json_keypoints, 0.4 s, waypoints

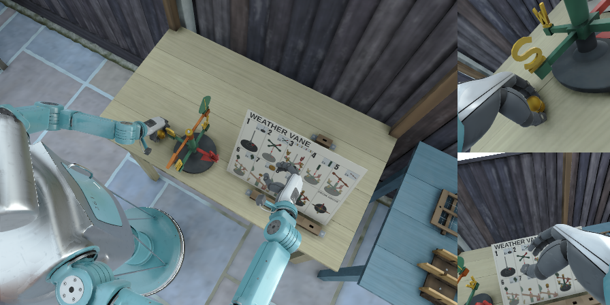R 571 -273 332, 7 76 -64, 100 -8 0, 30, tips 15 24 124, 24 69 125, 7 69 125. L 410 176 15, 2 -1 -100, -96 -28 -2, 30, tips 15 -22 125, 23 -67 125, 7 -68 125. Base. Camera 300 -429 1266, 21 28 -94, 79 -61 -1
{"right": {"points": [563.6, -364.4, 409.3, 546.5, -270.6, 332.2, 596.5, -274.8, 332.3], "thumb": [15.3, 24.3, 124.1], "index": [23.9, 69.5, 125.0], "middle": [6.8, 69.3, 125.0]}, "left": {"points": [407.7, 178.0, 135.4, 386.2, 169.2, 15.0, 434.5, 183.4, 15.9], "thumb": [15.3, -22.2, 124.8], "index": [23.4, -67.2, 125.3], "middle": [6.7, -67.8, 125.0]}, "base": [0.0, 0.0, 0.000]}

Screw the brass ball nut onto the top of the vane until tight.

{"right": {"points": [563.9, -364.4, 409.1, 546.8, -270.6, 332.1, 596.9, -274.8, 332.2], "thumb": [15.2, 24.0, 124.0], "index": [23.8, 69.6, 124.7], "middle": [7.2, 69.3, 125.0]}, "left": {"points": [407.8, 178.1, 134.9, 393.0, 171.4, 14.6, 428.2, 181.7, 15.3], "thumb": [15.3, -29.0, 124.2], "index": [23.4, -59.8, 125.3], "middle": [6.7, -61.4, 125.0]}}
